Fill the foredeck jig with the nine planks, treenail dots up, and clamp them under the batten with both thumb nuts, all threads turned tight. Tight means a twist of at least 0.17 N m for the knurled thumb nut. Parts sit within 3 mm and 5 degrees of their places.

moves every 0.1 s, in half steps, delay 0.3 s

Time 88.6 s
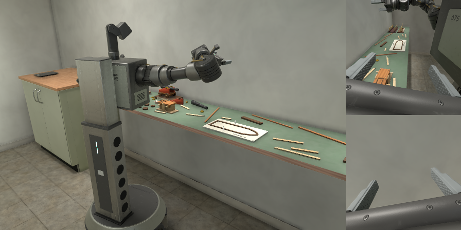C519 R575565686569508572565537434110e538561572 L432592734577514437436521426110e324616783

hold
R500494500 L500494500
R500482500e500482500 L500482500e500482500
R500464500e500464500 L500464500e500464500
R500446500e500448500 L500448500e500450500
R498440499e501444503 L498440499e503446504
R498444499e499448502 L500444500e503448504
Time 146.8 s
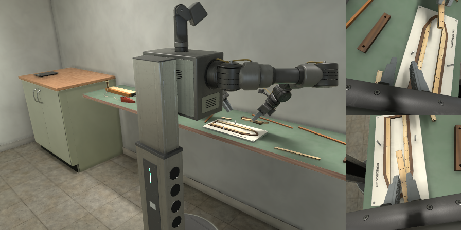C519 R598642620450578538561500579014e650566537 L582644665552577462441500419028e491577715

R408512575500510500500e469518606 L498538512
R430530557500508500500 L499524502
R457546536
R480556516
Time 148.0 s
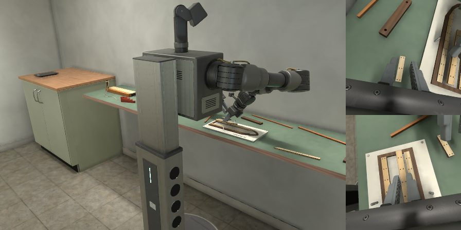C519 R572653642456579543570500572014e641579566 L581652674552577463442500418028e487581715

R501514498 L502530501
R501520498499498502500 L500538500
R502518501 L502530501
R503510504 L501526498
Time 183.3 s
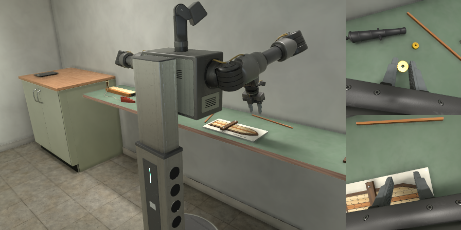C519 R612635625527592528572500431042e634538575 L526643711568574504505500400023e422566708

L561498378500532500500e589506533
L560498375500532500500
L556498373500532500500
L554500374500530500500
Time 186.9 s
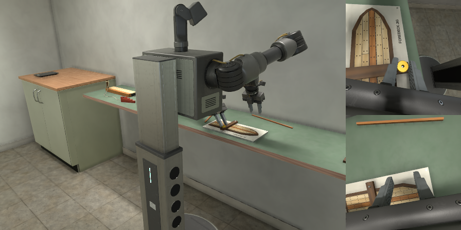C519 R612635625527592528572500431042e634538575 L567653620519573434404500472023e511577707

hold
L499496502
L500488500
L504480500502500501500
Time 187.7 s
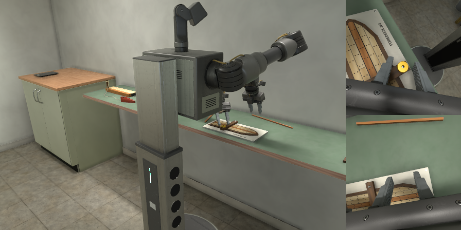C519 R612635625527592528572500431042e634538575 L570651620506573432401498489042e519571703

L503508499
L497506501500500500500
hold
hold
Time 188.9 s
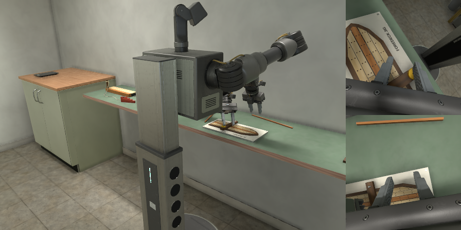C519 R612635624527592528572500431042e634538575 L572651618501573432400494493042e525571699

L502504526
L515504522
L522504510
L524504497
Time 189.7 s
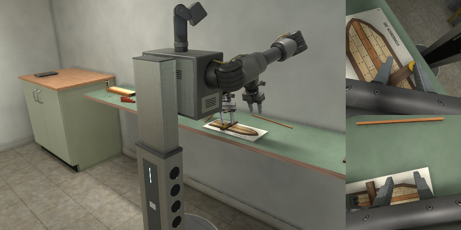C519 R612635625527592528572500431042e634538575 L574652621500573432400493493042e525571699

L475504488
L475504504
L478504515
L489504524
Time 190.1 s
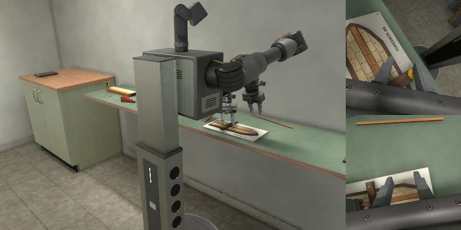C519 R612635624527592528572500431042e634538575 L571652618501573432400494493042e525572699

L502504526
L513504521
L522504510
L524504497
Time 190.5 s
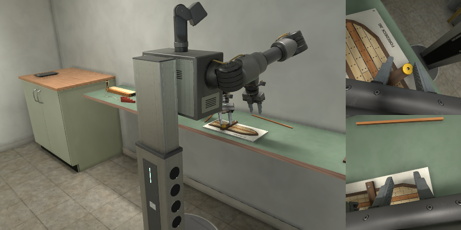C519 R612635624527592528572500431042e634538575 L570652621501573431400494493042e522571701

L521504487
L510504478
L497504473
L484504480
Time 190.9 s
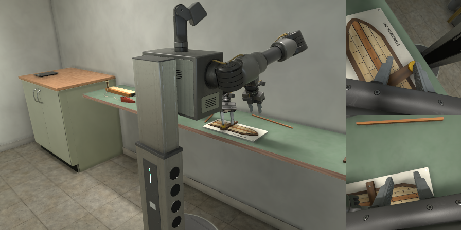C519 R612635625527592528572500431042e634538575 L574652621500573431400493493042e525571699

L475504488
L473504503
L476504514
L489504524
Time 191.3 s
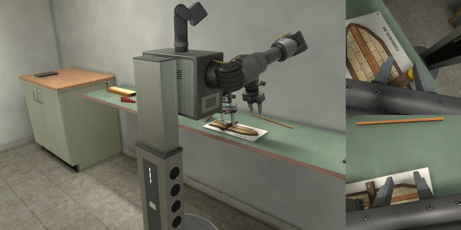C519 R612635625527592528572500431042e634538575 L571652618501573432400494493042e525572699

L502504526
L515504522e501488498
L523504513
L524504497
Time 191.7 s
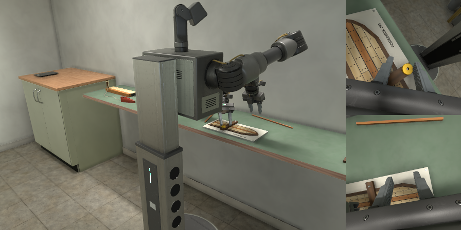C519 R612635624527592528572500431042e634538575 L570652621500573431400494493042e522572701

L519504486
L511504476
L497504473
L484504480
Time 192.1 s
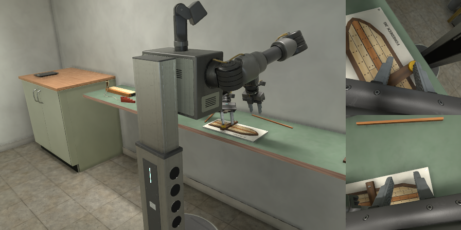C519 R612635625527592528572500431042e634537575 L574652621500573432400493493042e525571699

L475504488
L475504504
L478504515
L489504524
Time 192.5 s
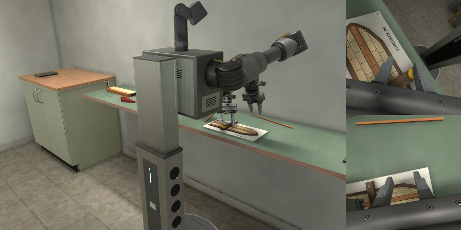C519 R612635624527592528572500431042e634537575 L571652618501573432400494493042e526571699

L500504525
L513504521
L521504512
L524504497
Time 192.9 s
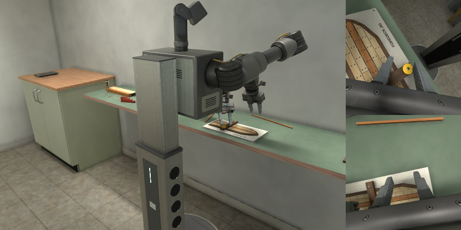C519 R612635624527592528572500431042e634537575 L570652621500573431400494493042e523571701

L523504488
L515504485
hold
hold
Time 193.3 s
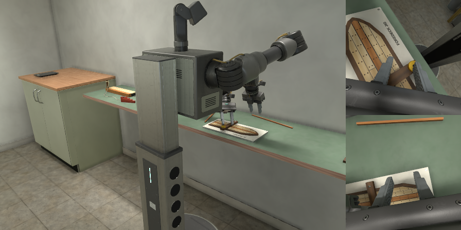C519 R612635625527592528572500431042e634537575 L574652621500573431400493493042e525571699

L500504500
hold
L498504495
L494502485
L487502482
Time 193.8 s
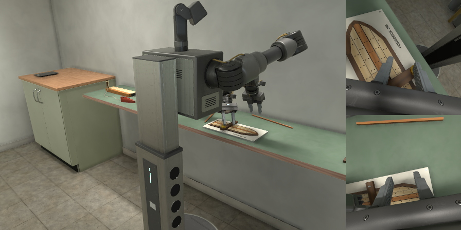C519 R612635625527592528572500431042e634537575 L574652620500573432400494493042e526571698

L476504485
L474504497
L475504509
L483504518
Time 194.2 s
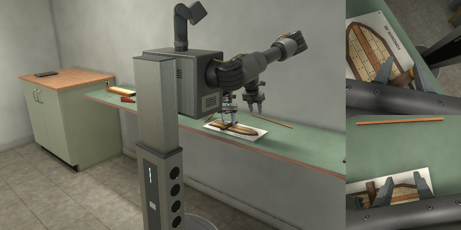C519 R612635625527592528572500431042e634537575 L573652618500573432400494493042e526572699

L495504525
L508504523
L520504518
L525504505
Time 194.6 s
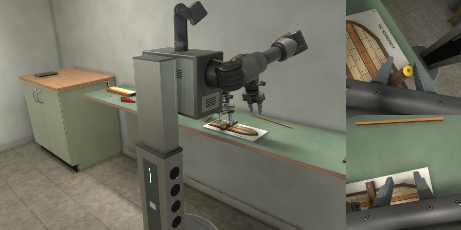C519 R612635624527592528572500431042e634537575 L570652620501573431400494493042e523572701

L524504493
L515504481
L503504474
L495504477
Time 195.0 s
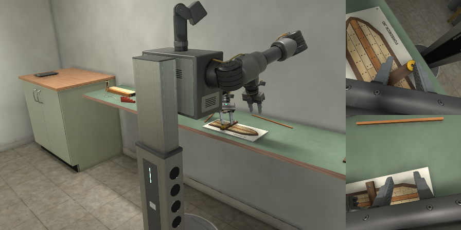C519 R612635625527592528572500431042e634537575 L573652622500573431400493493042e525571699

hold
hold
hold
R511478488 L499478497
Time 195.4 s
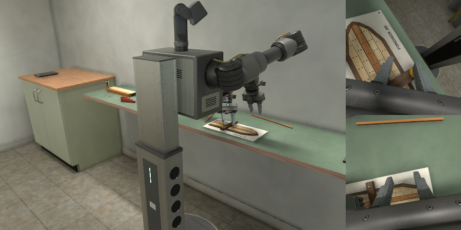C519 R612635625527592528572500431042e634537575 L573652619500573432400494493042e526572698

R523454474 L498456504500496500500
R537426459 L492448532501478498500
R541416450 L482462566501458498500
R536422456e512444413 L474478600501440498500e372494578
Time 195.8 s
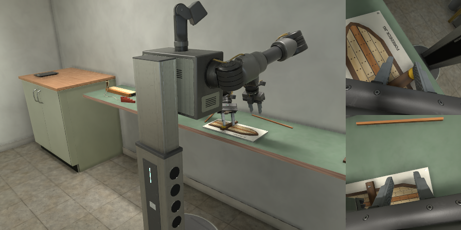C519 R614632624527592527572500431042e636534571 L573650618501573432400494493042e525570699

R525442471e505460434 L470492621501430498500e355500568
R515470485e499476465 L469500631501424498500e346506559
R507488495 L469502631503422499500e347508546
L467502630503422499500e358508529
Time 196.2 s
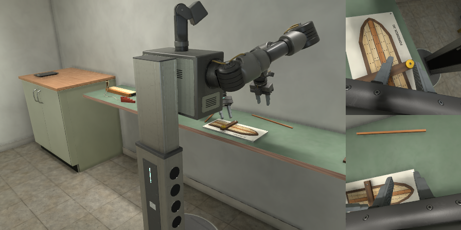C519 R621618615527592528572500431042e638524555 L570643632521574436407495463042e503568712

R501500498 L466500632503424499500e369502517
L464502635503422499500
L463500637504422500500
L461502636504422502500
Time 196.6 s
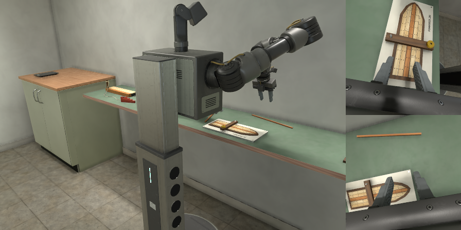C519 R622615614527592528572500431042e638523553 L563643658551574456438496421042e475569719

L460500635504424502500
L458502634504424502500e441490495
R500500500 L460502631504426502500
L465512609502438501500
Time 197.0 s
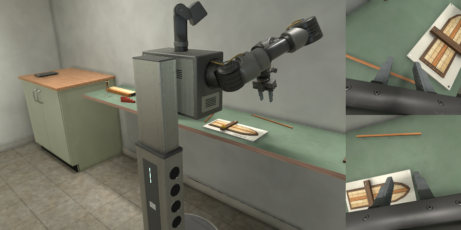C519 R622615613527592528572500431042e638523553 L556644685565575489486498401042e456569718

L475524582502454501500
L485542549502472501500
L494546524502486501500
L499534506
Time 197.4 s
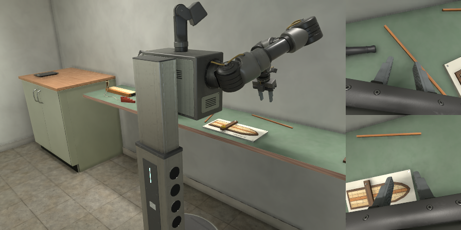C519 R622615613527592528572500431042e638523553 L547646710562576522534499406042e449569717

L500514500
hold
hold
hold
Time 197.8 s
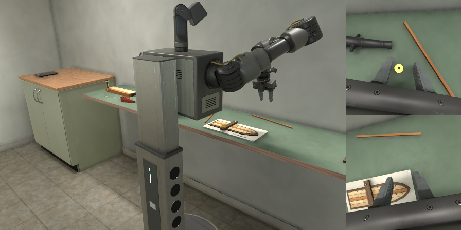C519 R622615614527592528572500431042e638523553 L546652713560576526540500408042e450572717

L500514504
L501526507
L499534506
L498530504
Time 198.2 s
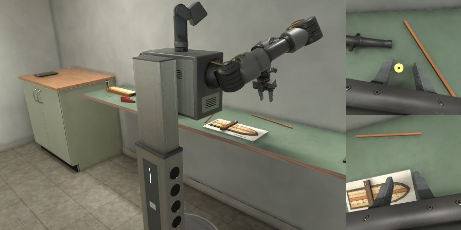C519 R622615614527592528572500431042e638523553 L546653713560576526540500408042e450573717

L499526502
L500522500e509506500
L501514498e506502501
hold
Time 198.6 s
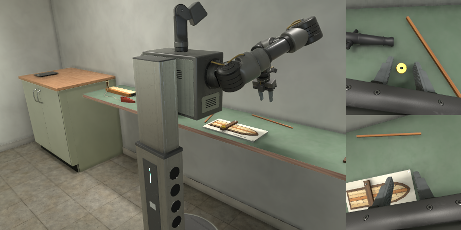C519 R622615614527592528572500431042e638523553 L546659714560576526540500408042e450576717

L500500500
hold
hold
L500500500500500500476
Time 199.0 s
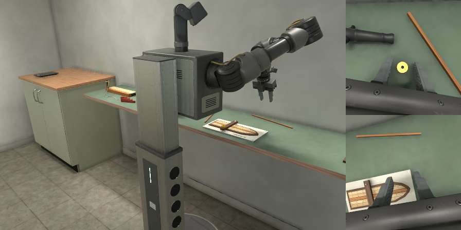C519 R622615614527592528572500431042e638523554 L546661714560576526540500408042e451577717

hold
hold
hold
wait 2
L500486500
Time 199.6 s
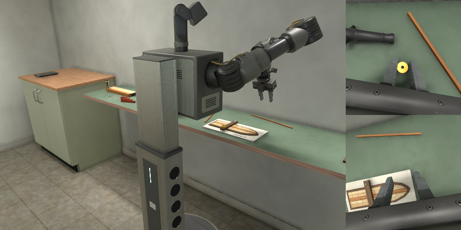C519 R622615614527592528572500431042e638523554 L546661714560576526540500408023e451577717

L500462500
L503432495500502500500
L509408484500508500500
L526414457500520500500
L550446422499536502500e545470509
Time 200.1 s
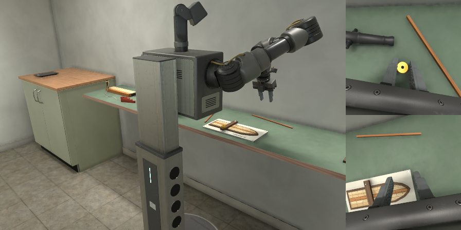C519 R622615614527592528572500431042e638523554 L547652713560576525539500408023e450573717

L569480392499548502500e574488511
L576496382500554500500e585500508
L577498378500556500500
L572500378500558500500
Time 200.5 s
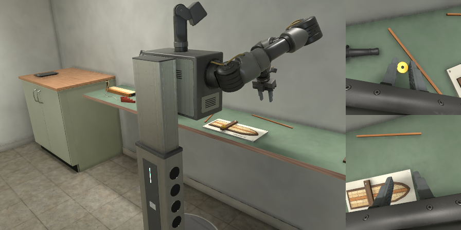C519 R622615614527592528572500431042e638523553 L557643698564576510515500401023e457567719

L570500377500556500500
L572500378500556500500e610506488
L571498379500556500500e613498482
L571498379498556499500e616500473
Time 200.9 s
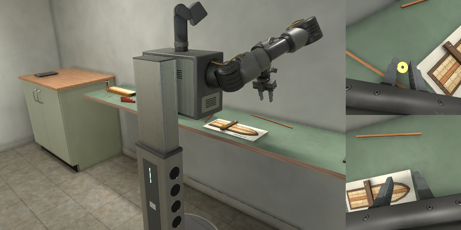C519 R622615614527592528572500431042e638523554 L569643677564576488482500402023e476569719

L566502385498552499500e609500469
L557506397498548499500
L543516423500536500500
L524534456500522500500
